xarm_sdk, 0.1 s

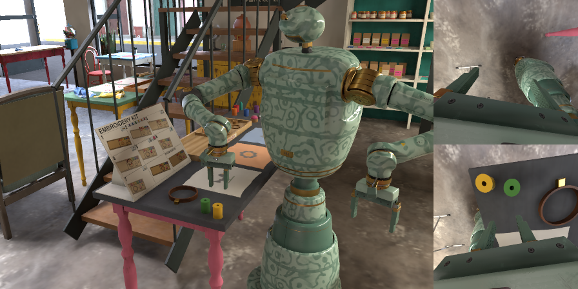R 451 -75 921, 0 0 -100, 43 -90 0, 44. L 259 401 891, 0 0 -100, 0 -100 0, 110. Base. Camera 1300 796 1520, -65 -67 -35, -71 70 -2
right.set_servo_cartesian([451.4, -74.7, 921.2, 179.8, 0.0, 25.6])
right.set_gripper_position(340)
left.set_servo_cartesian([258.7, 401.5, 891.0, -180.0, 0.0, 0.0])
left.set_gripper_position(850)
base.move(0.0, 0.0, 0.0)

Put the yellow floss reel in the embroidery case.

right.set_servo_cartesian([473.9, -52.8, 924.7, 179.8, 0.0, 32.1])
right.set_gripper_position(363)
left.set_servo_cartesian([259.0, 401.8, 890.7, -180.0, 0.0, 0.0])
base.move(0.2, 0.0, 0.0)
